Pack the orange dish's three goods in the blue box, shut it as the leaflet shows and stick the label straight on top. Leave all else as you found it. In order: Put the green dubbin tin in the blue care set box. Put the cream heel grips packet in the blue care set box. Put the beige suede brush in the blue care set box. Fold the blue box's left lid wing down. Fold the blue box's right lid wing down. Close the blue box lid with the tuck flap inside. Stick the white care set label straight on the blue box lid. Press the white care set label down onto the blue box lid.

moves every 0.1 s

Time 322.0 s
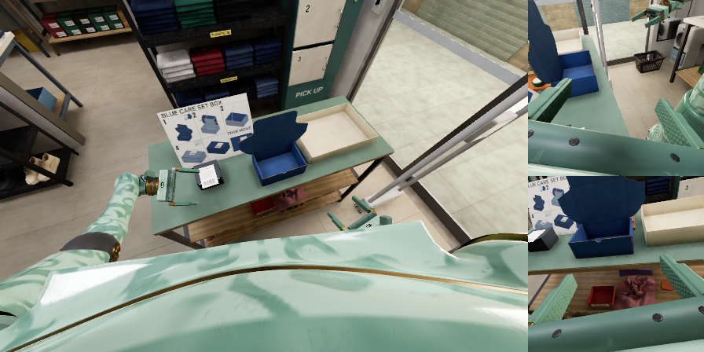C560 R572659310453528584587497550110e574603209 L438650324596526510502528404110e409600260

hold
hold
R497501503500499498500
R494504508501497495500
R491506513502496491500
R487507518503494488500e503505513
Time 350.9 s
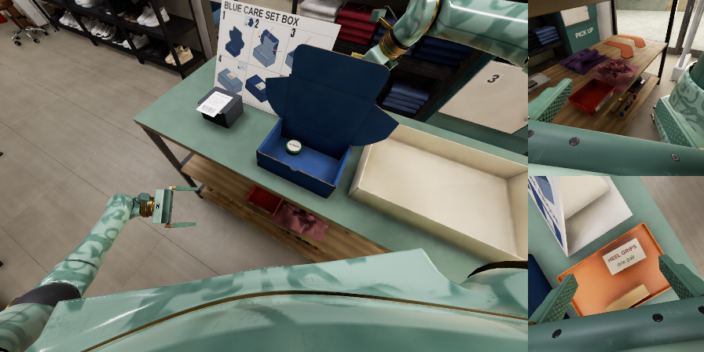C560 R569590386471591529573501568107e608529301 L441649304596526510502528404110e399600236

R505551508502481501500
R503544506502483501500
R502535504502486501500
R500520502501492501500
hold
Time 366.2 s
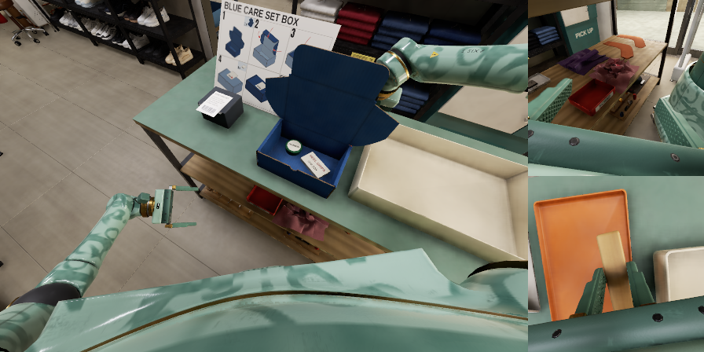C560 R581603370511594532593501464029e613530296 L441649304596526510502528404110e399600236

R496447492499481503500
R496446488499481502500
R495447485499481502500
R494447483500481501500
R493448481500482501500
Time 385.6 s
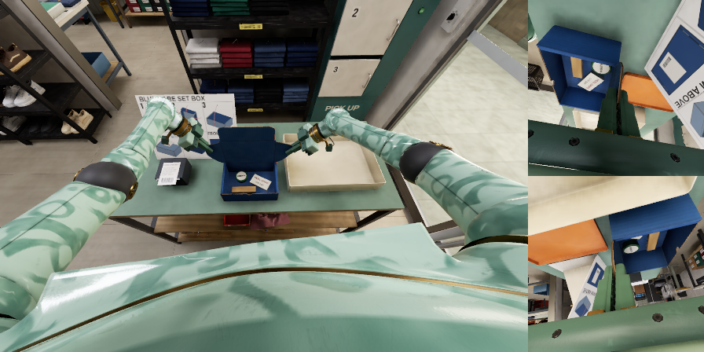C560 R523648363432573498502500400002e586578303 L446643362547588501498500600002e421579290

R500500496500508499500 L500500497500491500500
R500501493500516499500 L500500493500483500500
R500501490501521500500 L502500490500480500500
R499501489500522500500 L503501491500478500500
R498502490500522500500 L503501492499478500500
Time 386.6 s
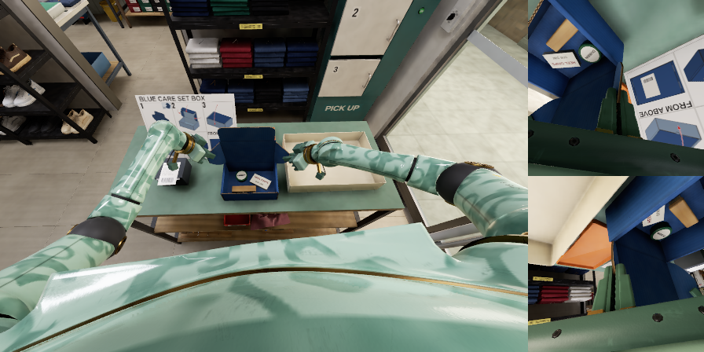C560 R520648355448573544437501423002e602581289 L449643354535588533433499574002e412598266

R489504490499530500500 L509502492498470500500
R487504491499534500500 L511503492498467500500
R486504493499535500500 L513503493498465500500e532515488
R486504495500536501500 L514503495499464499500
R486505497501537501500 L515503496500465499500
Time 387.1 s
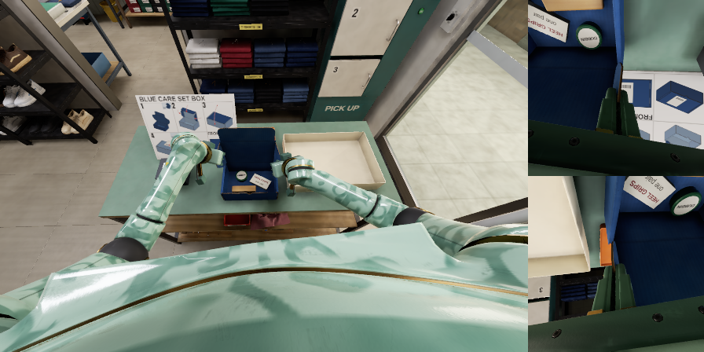C560 R513648351483572567403500476003e582604273 L455643351509587548402500518003e425606258

R488507495504532501500 L513505494504470499500
R491509493509524501500e459512482 L510507492509477499500
R497511491513514501500e482506486 L506509489513487499500
R501513490516506500500e496504487 L503511487516495500500
R503513490517501499500e503502490 L500512487517501501500
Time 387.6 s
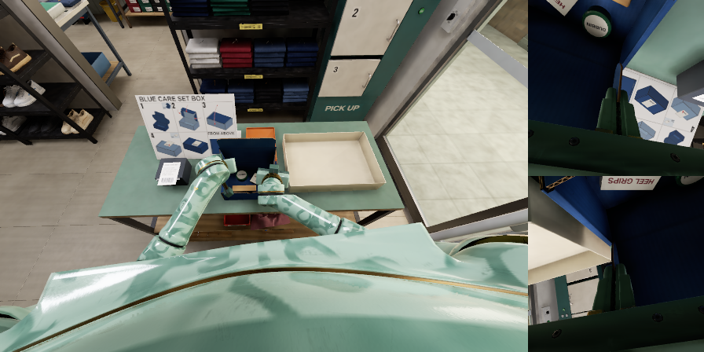C560 R509652347508555583401496512002e565611263 L460646346491575566402504482003e432611245

R503513491516499498500 L499512487516503502500
R504512492515497497500 L498512488515504503500
R505512493515495497500 L497511490514506503500
R505511494514495496500 L497511491513506504500
R505511495513496496500 L497510492512505504500e492500487
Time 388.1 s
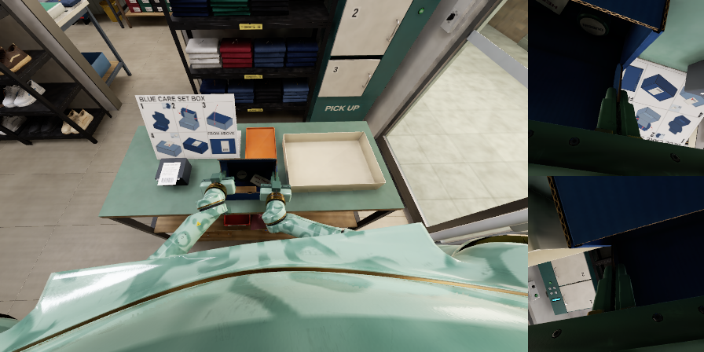C560 R510658343501528596400497502002e568611261 L459653340495552585400504492002e424611233

R504510496512496496500 L497510493512505504500e495500489
R504509497511496496500 L497510494511505504500
R503507498507498497500 L499507495506503503500
L500503497502501501522
hold
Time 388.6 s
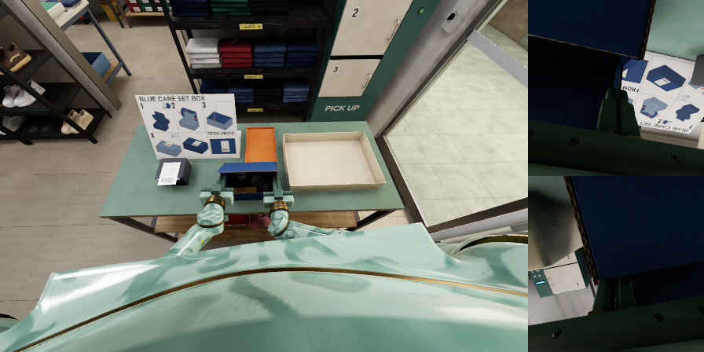C560 R511661341495512599400501495002e566611261 L458656338499537593400499499004e423611229

R502501500500501499500
hold
L500500499
L500496490
L500490477499500501500
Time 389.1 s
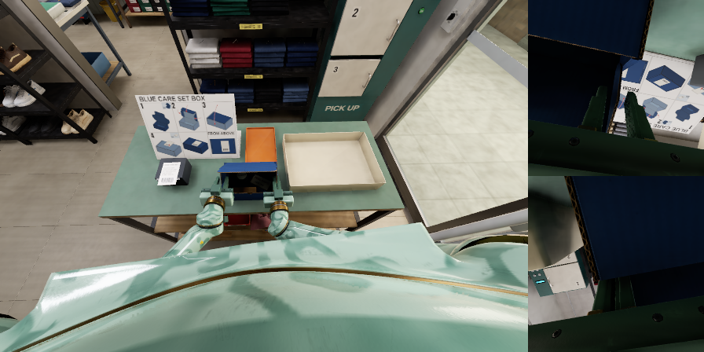C560 R511661341495512599400502495002e566611261 L458656336499537593400499500024e422611227

L499482467498503505503
L498475463495506510507e472489475
L498467467492509516500e465486486
L500460473489513522506e465486498
L505455483487517525500e473490514
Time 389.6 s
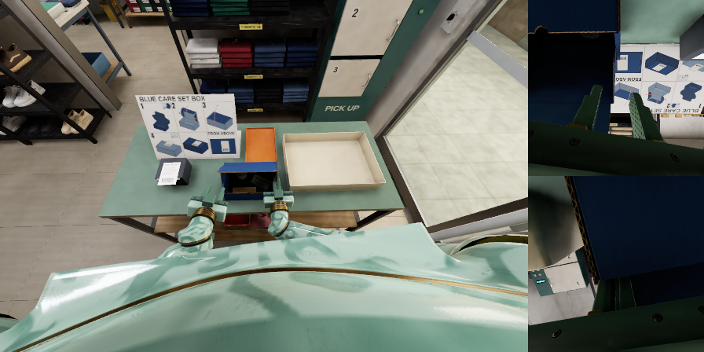C560 R511661341495512599400502495002e565611262 L457640318501549587404476515037e407605217

L510451494486520526506e486497529
L515453507486522527500e504504544
L519457518486523527505e521508557
L523465528486523526500e534507567
L527474534486524524500
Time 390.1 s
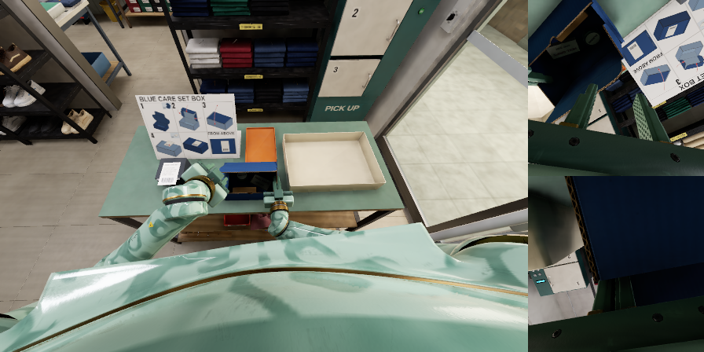C560 R511661341495512599400502495002e566611261 L465617323504571570440446559048e411607242

L532486538487525524500
L534500537487525523500
L529511530489522519500
L522517521491517514500
L512513511495510508500
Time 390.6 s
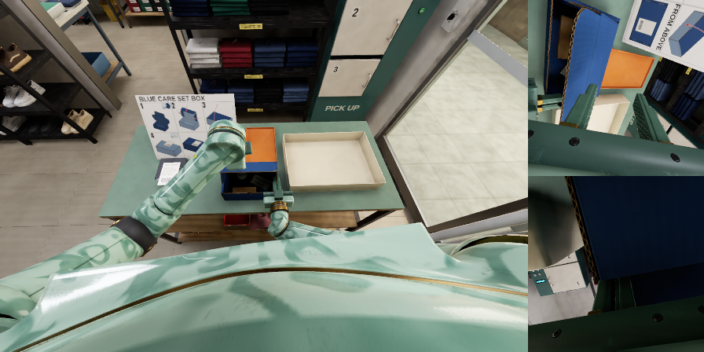C560 R511661341495512599400502495002e565611261 L481618340499586551494449586048e429600271

L504505504
hold
hold
L500508492
L501518485500499500500
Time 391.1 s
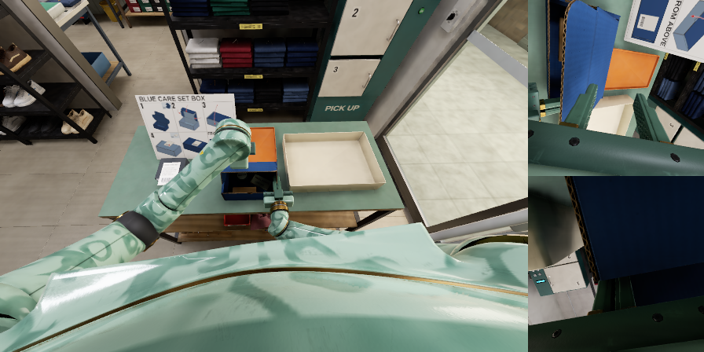C560 R511661341495512599400502495002e565611261 L482621340499587550498450587048e429599271

L501522484
L500524486
L500527493
R500500500 L500531499
L499531505
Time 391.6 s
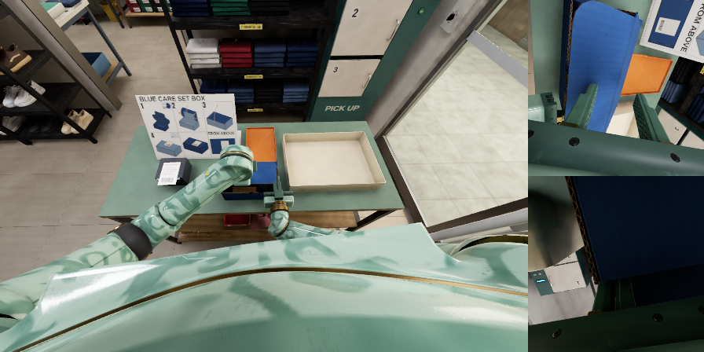C560 R512661342496511599400502496002e565611262 L483634334499587550497450587048e426602266

L498530509
L498527513
L498523513
L499515509
R500500500500500500514 L499505504
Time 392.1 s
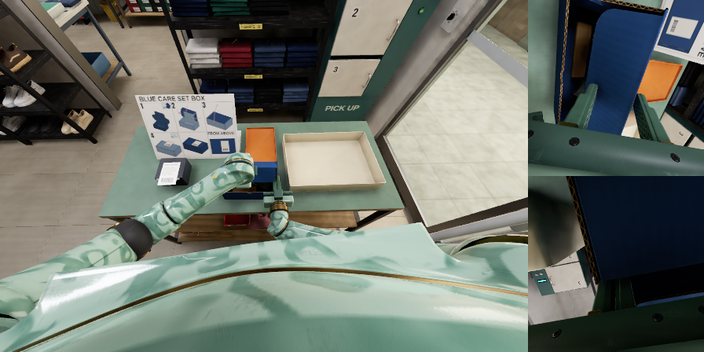C560 R511661341497512599400502496002e565611261 L482647339498587549497451587049e426601267

R500500499500499500500
hold
L500500501500500500497
R500499498 L500500501500500500508
R500498486 L500500500500500500490
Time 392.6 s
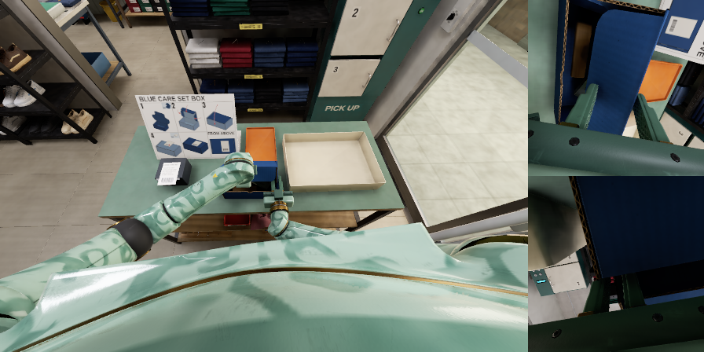C560 R511661341496512599400502496016e566611261 L482647340499587550498450587048e426601268

R501497473
R503495465 L500501500500500500506
R505493464499499500500 L500502499502499500500
R514487475494497500500e537494487 L500506496507499500500
R524481489488494499500e553486498 L500512493512500501500
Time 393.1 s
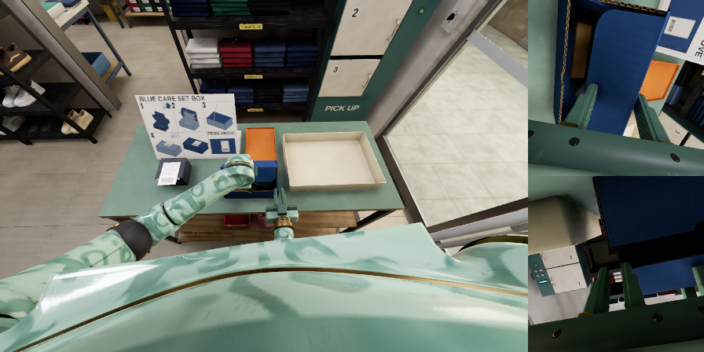C560 R515658325494517598400502493016e577611251 L483648339498584554497446584049e425602266

R531478500484492498500e561478506 L500515491516500501500
R532477507484491498500e558472513 L500517491517500500500
R529478509485491499500 L500517492517500500500
R525480509487492499500 L499517492516500501500
R515488505492496499500 L500514492507500500500
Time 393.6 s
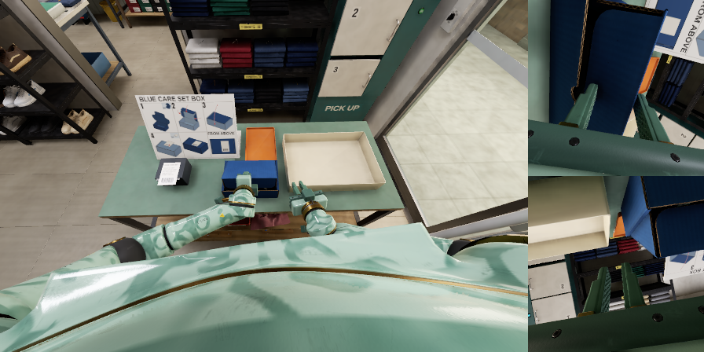C560 R531646326480545587403501477016e606596257 L482657335497564577498423564049e422606257

L500509492496500499503
R500499501500500500500 L500506492485500499500
L500506491479500500503e501496510
L501508489480500500500
L501511490484500499500
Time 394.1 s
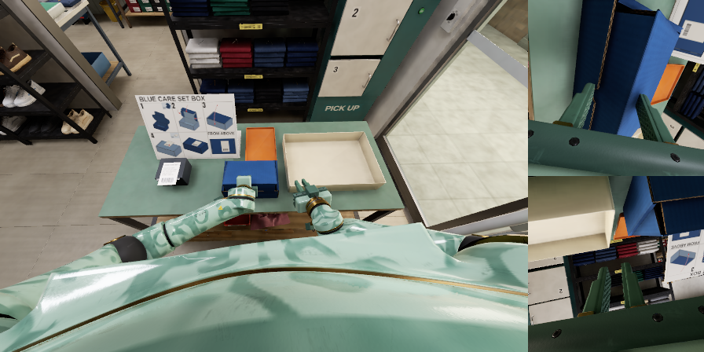C560 R532645327479547586403500476016e608595257 L483661330498581559498441581056e423605259

L500512492490500499500
L500513493495500500500
L500513495
L500512497499500500503
L500511498
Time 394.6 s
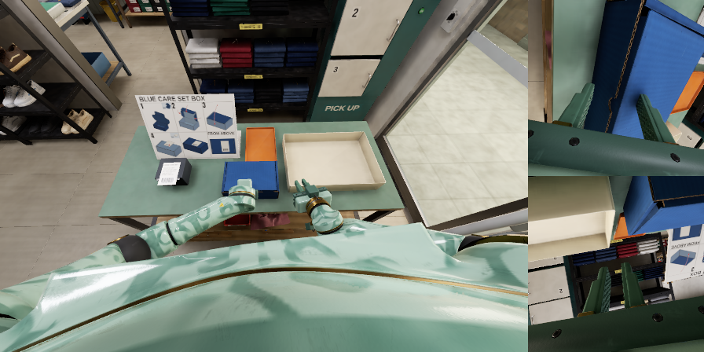C560 R532645327479547586403500476016e608595257 L483668327499586550497450586059e425605259

L500510499
hold
hold
L499501500
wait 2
R495502503494502507497 L500485495
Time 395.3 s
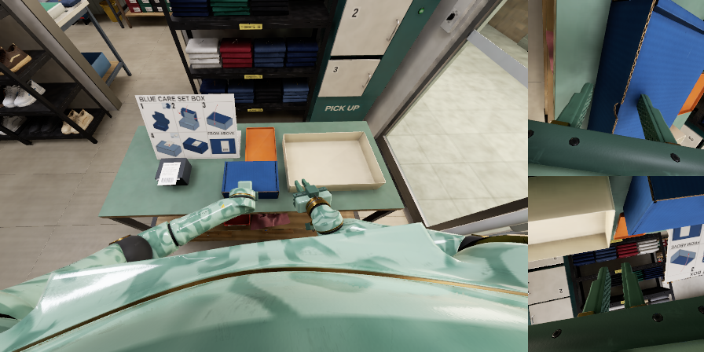C560 R532645327479547586403500476016e607595258 L483671327499586550497450586059e425605259

R489503507489505515496 L497469490500500500491
R485503509485507520500 L484465489502500501500
R484503510481508523500e495500513 L469469490505500501493
R484502512479510524500e495499517 L457480493506500501500
R485502513478511523496 L447492498506499501494
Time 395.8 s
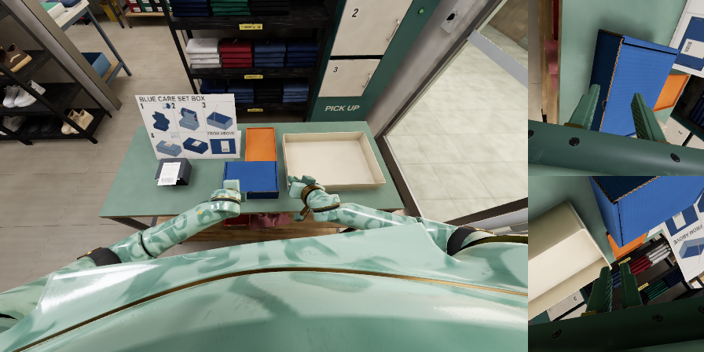C560 R524647332470562573409459497012e604596263 L471655321498583555498445583043e411604252

R485502512478512521500 L444498502505499500500e454480488
R486501512477512521500 L445499503505500500496e456476490
R487501513476513521500 L444500504505500501500
R488501514476514519493 L444501504504500501497
R488502514476514518500 L444501504504500500500
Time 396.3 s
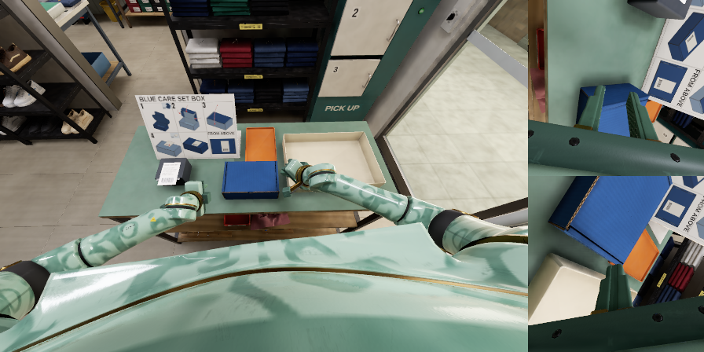C560 R517648340458575551435436541000e599596272 L440655323497578562498438578030e388592245

R488503513475514517500 L444502504504499500500
R488503512474514515500 L446503505504499500500
R489503513473514514500 L445504506505500500500
R489505512473514513500 L446506510505500500500
R489507510473514512500 L450509514505499500500
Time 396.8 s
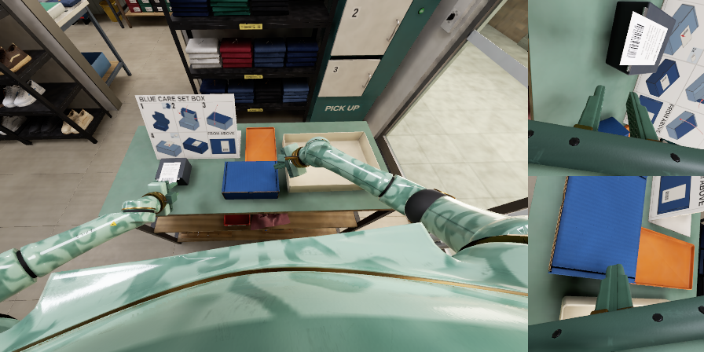C560 R510651347446581525470454584000e591594284 L409658327497573569497431573030e376580238

R490508508472514511500 L460510518505499500500
R491509506472514510500 L472510519504499500500
R493510504475512507500 L486506513
R496509501481508505500 L497501504501500500500
R499504499489504503500
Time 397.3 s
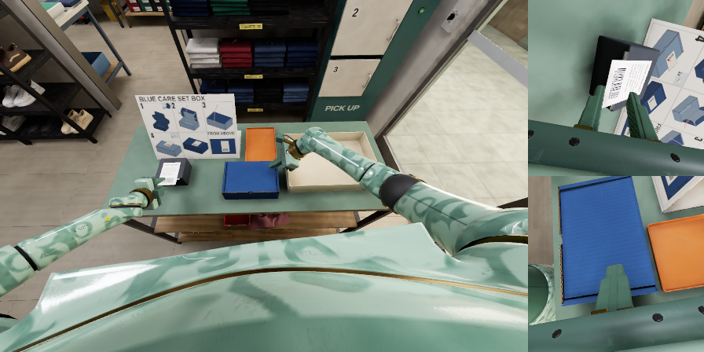C560 R506656350436577500496497600000e579593292 L397662334496568573496427568030e377581240

R500500499
hold
hold
L500500500
hold
R501501500
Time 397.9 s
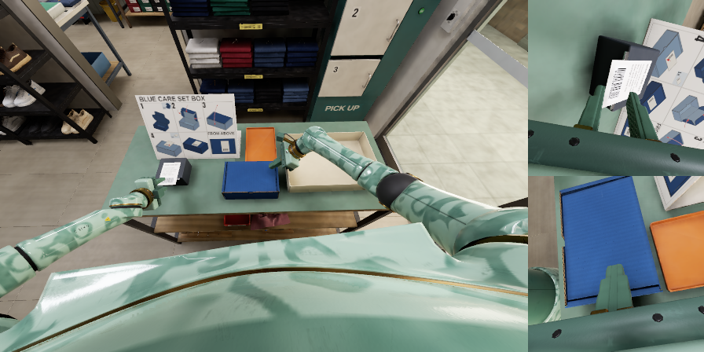C560 R506656350436577498497500600000e578593292 L396662334496568573496427568030e377581240

hold
R501500500
hold
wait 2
L498506505
L496512510500501500500
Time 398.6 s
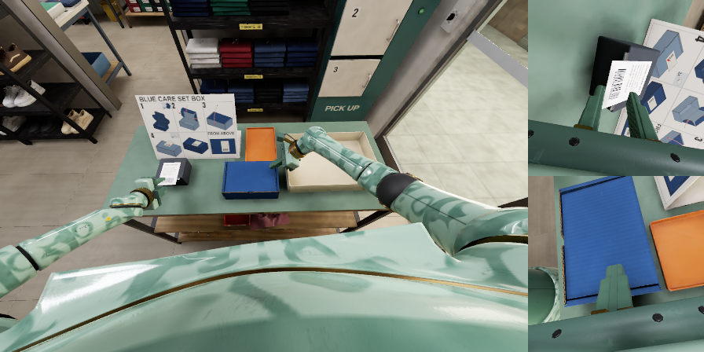C560 R506657350436577498497500600000e578593292 L396663335496568573496427568030e378582241

L497510511
L499505509
L500497507
L500492504
L500493503
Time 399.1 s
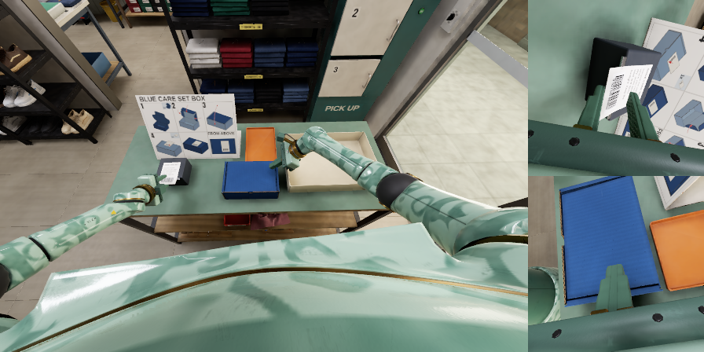C560 R506656350436577498497500600000e578593293 L395665339497569573497427569030e379582245

hold
hold
L500499502501500500470
hold
hold
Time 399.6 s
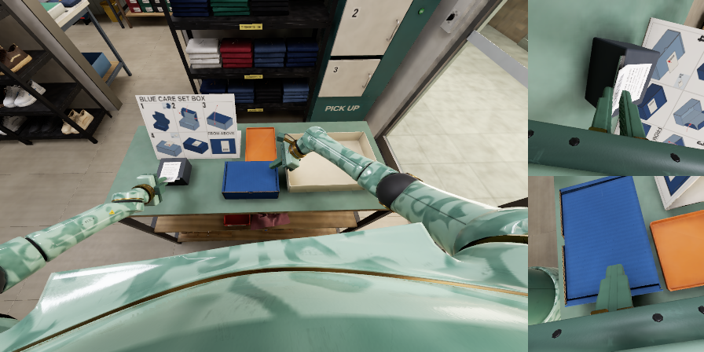C560 R506656350436577498497500600000e578593293 L395664339497568573497427568001e379582245

hold
L500503502
L500496504
L500488507
L500480509
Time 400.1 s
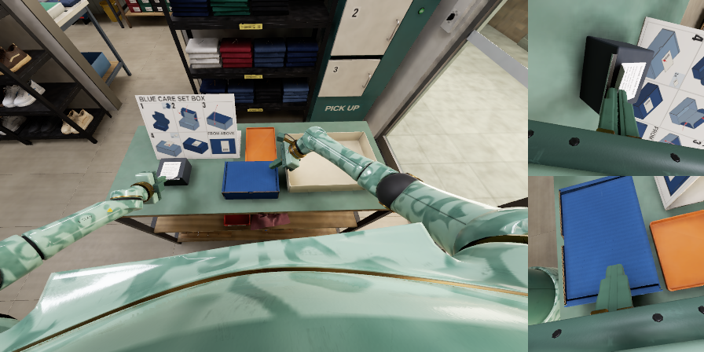C560 R506657350436577498497500600000e578593292 L395661340496568573497427568000e378580245

L500478507
L500475503
L501471502
L510470501501500500500e490484500
L521473500502501500500
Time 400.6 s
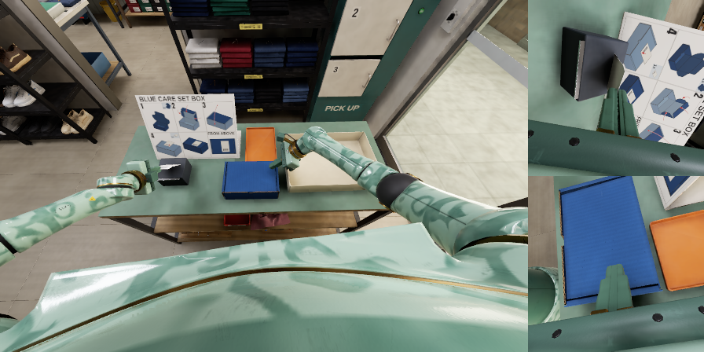C560 R506656350436577498497500600000e578593292 L397646343497568574497426568000e373572246

L536482500504501500500
L548491500506502500500
L555496500507502500500
L554498500506501500500
L554498499505501500500
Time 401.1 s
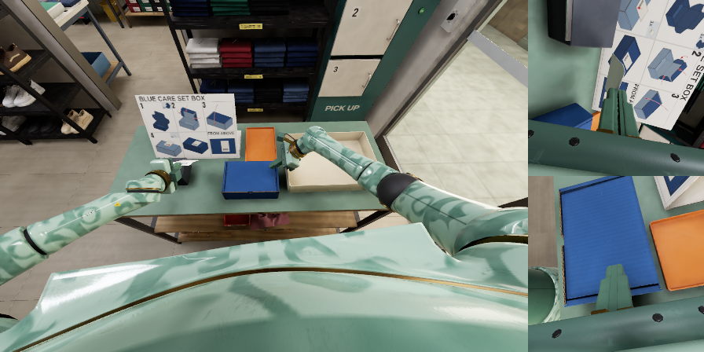C560 R506656350436577498497500600000e578593292 L422641343499560580499420560000e379581247

L555498499505501500500
L554498499505501500500e530526509
L554498499505500500500e533525510
L553500499504500500500e536524509
L554501499504500500500e539524508
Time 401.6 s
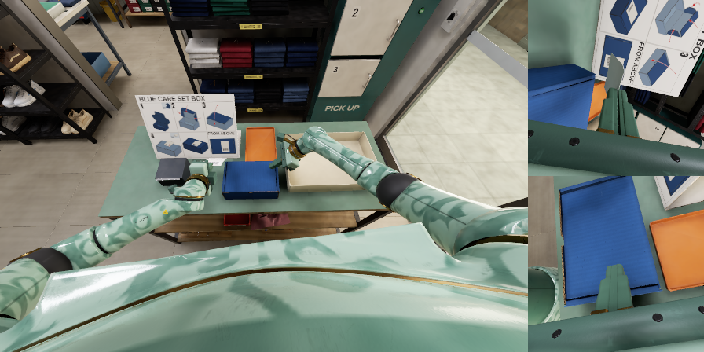C560 R506657350436577498497500600000e578593292 L452640342499553585500415553000e396596252

L553502499504500500500
L552505499503500500500
L552507498502499500500
L551509498502499500500
L544509498502500500500e540507507
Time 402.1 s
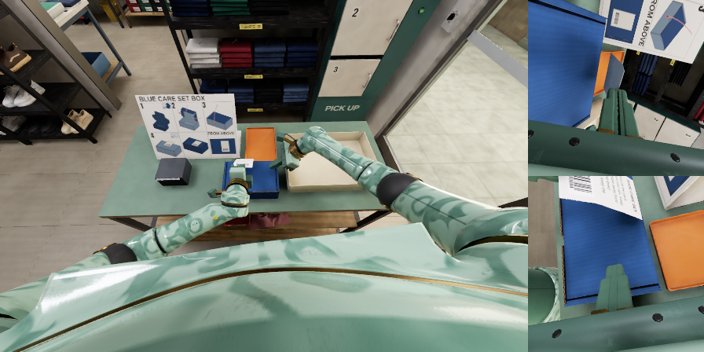C560 R506656350436577498497500600000e578593292 L481643342498548588499412548000e422606255

L534508499501500500500e531503507
L518505499
L505502499
hold
hold
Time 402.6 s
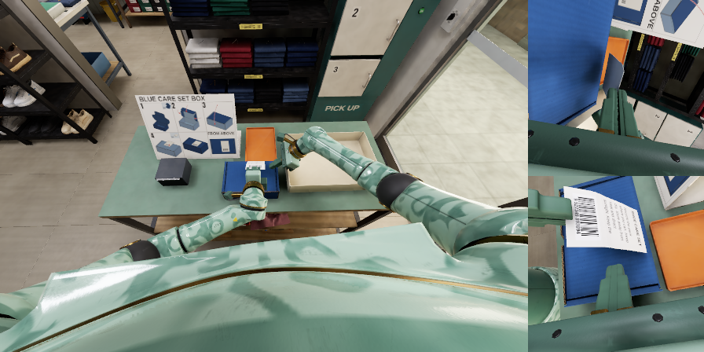C560 R506656350436577498497500600000e578593292 L491646342498547588499412547000e430607257

R498509498500501500500 L500505497
R497517496 L500510495
R497518496 L499511495
R497515498 L499510496
R499512499 L500511495
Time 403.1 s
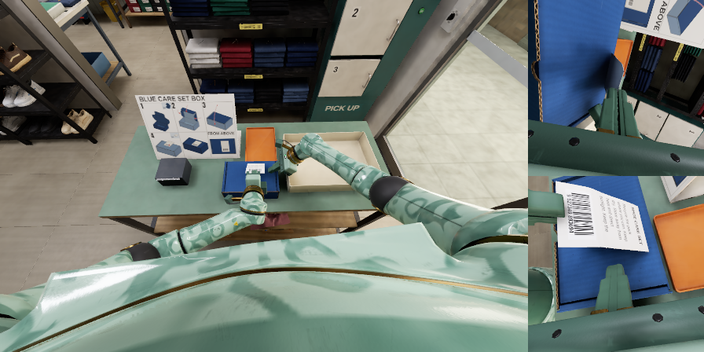C560 R505664349436577499498500600000e574595291 L490650340498547588499412547000e431608255

R499509499 L501511493
R500505499 L500512492
L500513493
L500514494
L500514495
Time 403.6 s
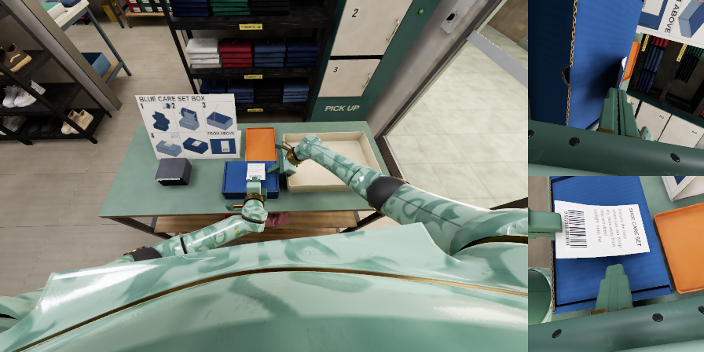C560 R505665349435576499498499600000e573595292 L491657336498547588499412547000e432609253

L500514496
L500512497
L500507498
L500503499500500500513
hold
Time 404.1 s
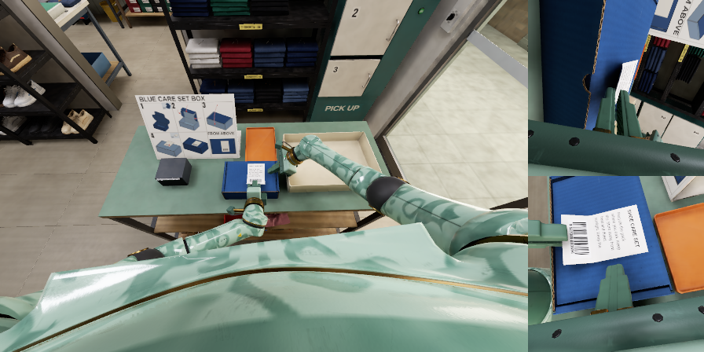C560 R505665349435576499498499600000e573595292 L491662335498547588499412547013e434609253

hold
hold
L499500500
L499499495
L500498490
